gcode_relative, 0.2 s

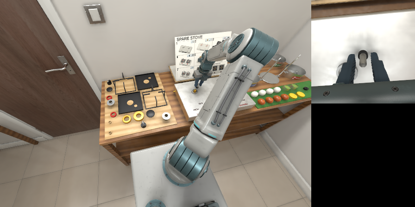R 524 -309 100, 1 0 -100, -2 -100 0, 26. Base. Head -14 54. Camera -6 133 728, 57 -14 -81, -24 -97 0

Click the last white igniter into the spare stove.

G4 P0
